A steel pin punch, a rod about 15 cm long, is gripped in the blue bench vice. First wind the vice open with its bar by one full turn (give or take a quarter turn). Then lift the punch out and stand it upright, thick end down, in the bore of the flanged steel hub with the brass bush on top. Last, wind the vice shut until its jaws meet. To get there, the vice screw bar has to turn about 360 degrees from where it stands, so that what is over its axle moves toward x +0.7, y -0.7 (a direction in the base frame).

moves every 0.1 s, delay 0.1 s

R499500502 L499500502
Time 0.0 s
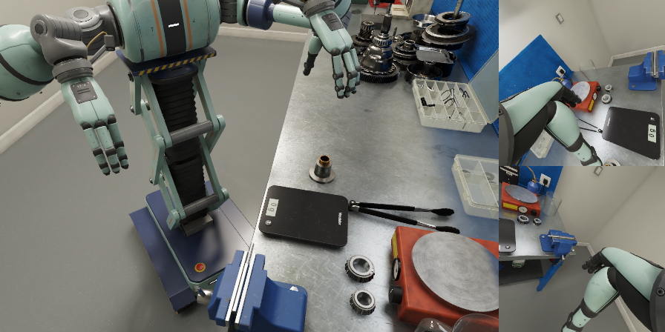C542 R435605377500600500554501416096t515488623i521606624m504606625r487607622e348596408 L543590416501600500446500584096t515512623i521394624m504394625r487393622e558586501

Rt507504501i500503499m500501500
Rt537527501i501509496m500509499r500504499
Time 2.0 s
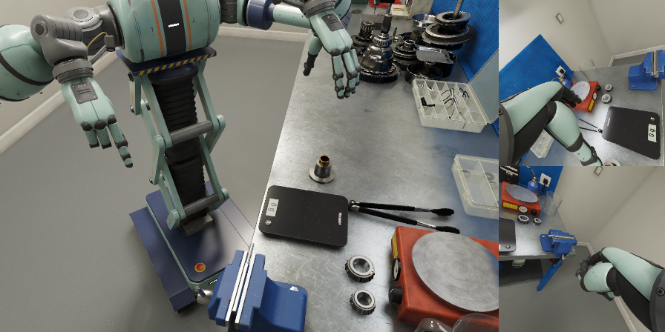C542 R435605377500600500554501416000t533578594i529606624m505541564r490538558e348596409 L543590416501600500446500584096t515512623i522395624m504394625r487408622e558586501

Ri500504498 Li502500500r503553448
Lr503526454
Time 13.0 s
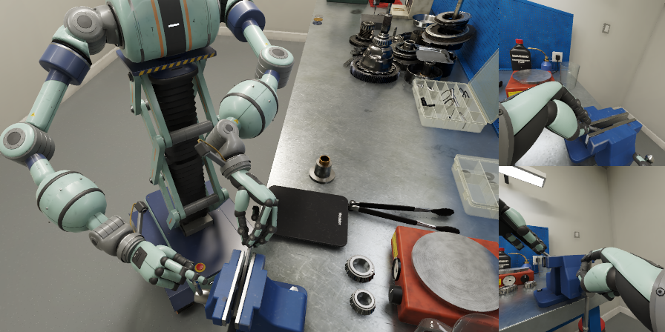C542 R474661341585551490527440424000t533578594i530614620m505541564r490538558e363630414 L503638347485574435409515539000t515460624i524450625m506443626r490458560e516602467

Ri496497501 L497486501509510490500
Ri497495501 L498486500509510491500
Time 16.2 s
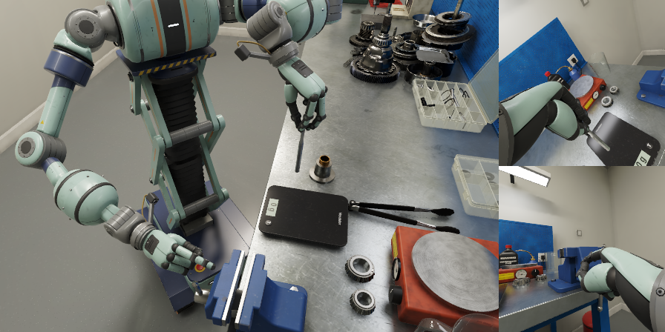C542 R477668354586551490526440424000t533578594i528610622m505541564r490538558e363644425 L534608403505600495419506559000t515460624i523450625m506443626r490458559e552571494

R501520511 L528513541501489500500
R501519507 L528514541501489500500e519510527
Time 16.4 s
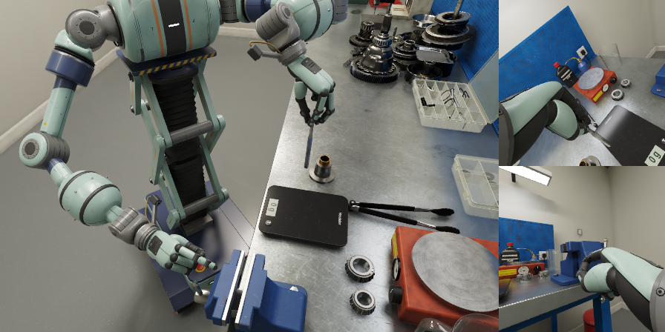C542 R478673356586551490526440424000t533578594i528610622m505541564r490538558e363645426 L540611412505600496415506552000t515460624i523450625m506443626r490458559e557573501

R500516504 L528515541500489500500e516510525
R499513502 L528515542500489500500e515512526
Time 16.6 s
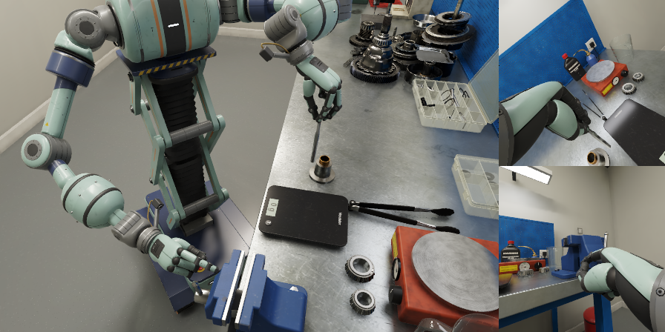C542 R478677356586551490526440424000t533578594i528610622m505541564r490538558e365645426 L547614421505600496411507545000t515460624i523450625m506443626r490458559e561575508

R499511501 L526515539501489500500e513512525
R499507501 L519510528501492500500e507508515
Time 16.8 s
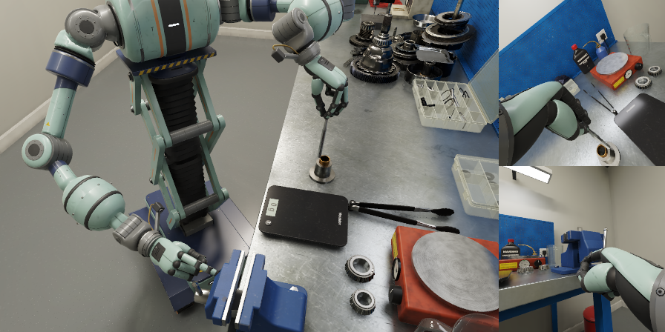C542 R478680356586551490526440424000t533578594i528610622m505541564r490538558e366645425 L552618429505600497407506537000t515460624i523450625m506443626r490458559e564577515

R499503501 L510505516501496500500
R499501501 L503501507
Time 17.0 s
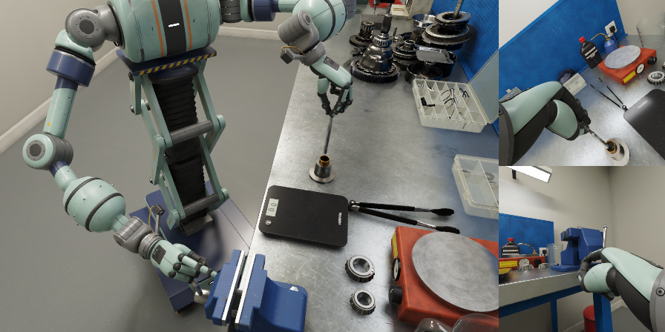C542 R478681356586551490526440424000t533578594i528610622m505541564r490538558e366645425 L555619433505600497406506534000t515460624i523450625m506443626r490458559e566577518

hold
hold
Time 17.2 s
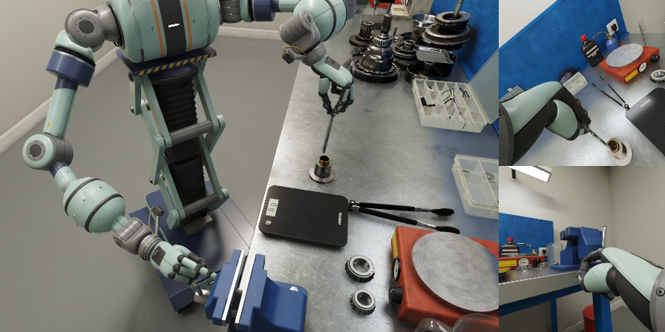C542 R477681355586551490526440424000t533578594i528610622m505541564r490538558e366644424 L555620433506600498406506534000t515460624i523450625m506443626r490458559e566577519

hold
hold
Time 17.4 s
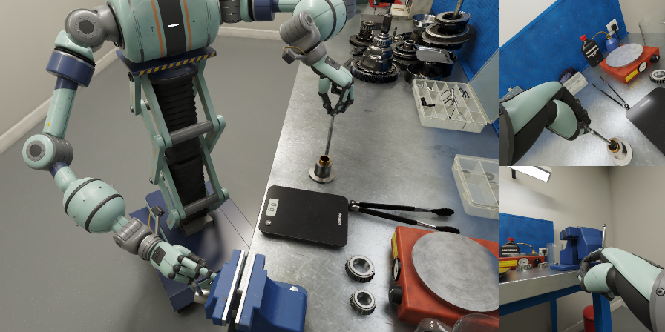C542 R478681355586551490526440424000t533578594i528610622m505541564r490538558e366644424 L555620433506600498406506534000t515460624i523450625m506443626r490458559e566577519

L497502501
L496506501
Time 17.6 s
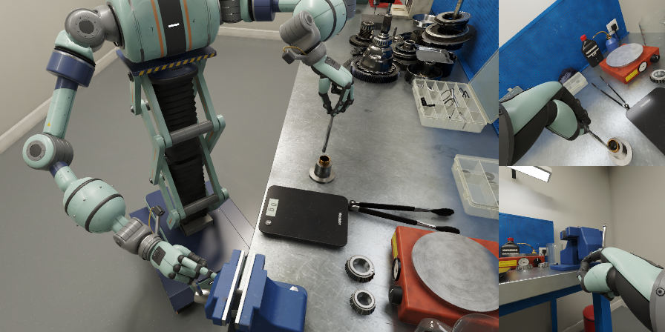C542 R478681355586551490526440424000t533578594i528610622m505541564r490538558e366644424 L555620433506600498406506534000t515460624i523450625m506443626r490458559e566578519

L497511501
L498515501
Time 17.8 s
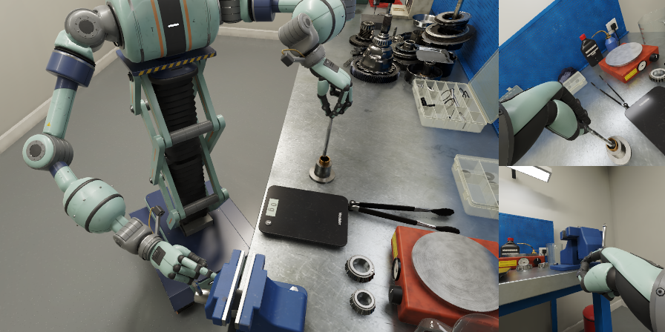C542 R478681355586551490526440424000t533578594i528610622m505541564r490538558e366644424 L555622433506600498406506534000t515459624i523450625m506443626r490458559e566579518

L500519500
L501522500501499501500
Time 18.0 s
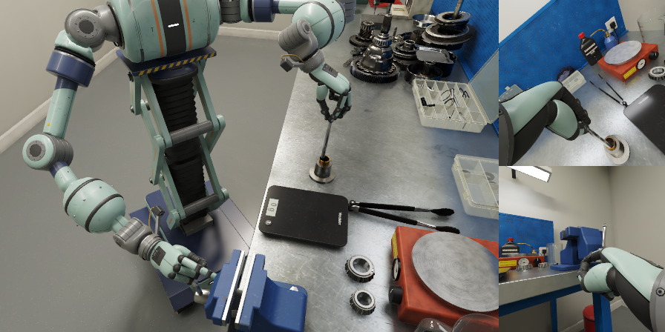C542 R478681355586551490526440424000t533578594i528610622m505541564r490538558e366644424 L555626433506600498406506534000t515459624i523450625m506443625r490458559e566581518

L501524499
L501525499501500502500e497511491
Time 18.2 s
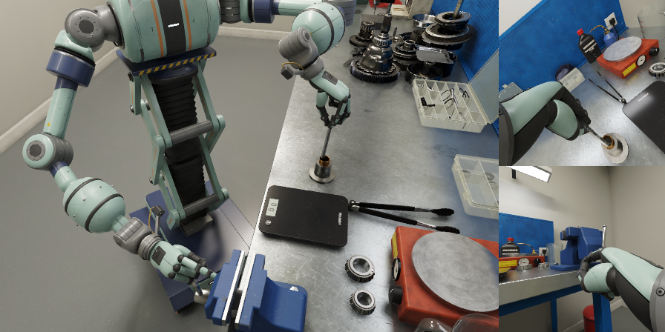C542 R478681355586551490526440424000t533578594i528610622m505541564r490538558e366644424 L555631433505600499406505533000t515458624i523450625m506444625r490458559e566583518

L501521500t501496499r500499499
L499519502t501496499
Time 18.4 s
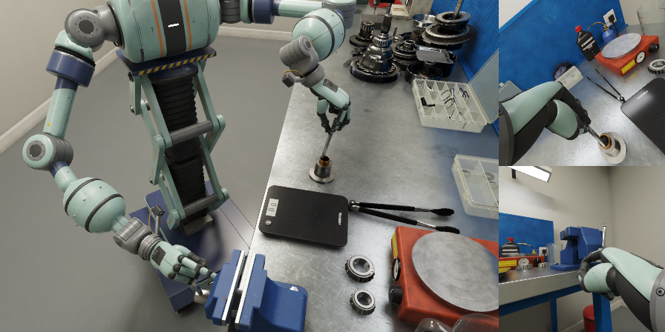C542 R477681355586551490526440424000t533578594i528610622m505541564r490538558e366644424 L556634432504600498406505533000t514459624i523450625m506448621r490458558e566584518

L498520503502500501500
R501500502 L499520503
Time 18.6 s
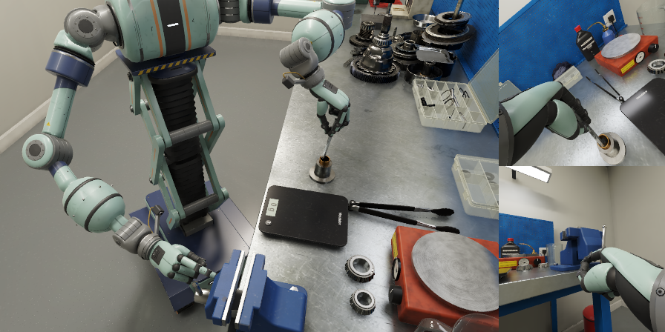C542 R477680356586551489526440424000t533578594i528610622m505541564r490538558e366644424 L556635432505600498406505533000t516458624i524449625m505453619r490457558e566585517

hold
hold
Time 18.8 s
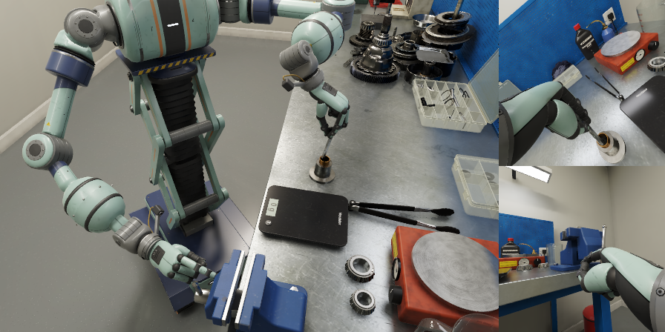C542 R477681356586551490526440424000t533578594i528610622m505541564r490538558e366644424 L556636432504600499406505533000t516458624i524450625m505455618r490457558e566585517

hold
L498511503
